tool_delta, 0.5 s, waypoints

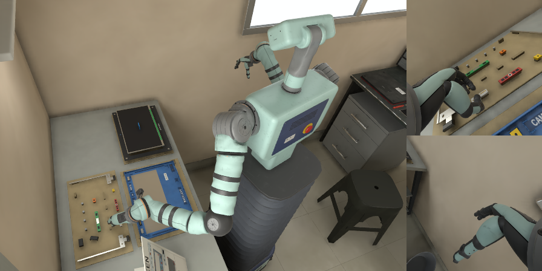R 295 943 1351, 0 100 0, -59 0 81, 81, tips 13 -10 103, 18 89 104, 3 90 105. L -233 1161 574, -11 95 28, 93 0 36, 6, tips 15 -27 91, 15 -53 92, 6 -37 63. Base. Camera 2005, 7 73 68, 100 -9 0

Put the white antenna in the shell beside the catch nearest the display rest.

R500500500 L499500512500500501495t500496500i501507500m500500499 B500500500
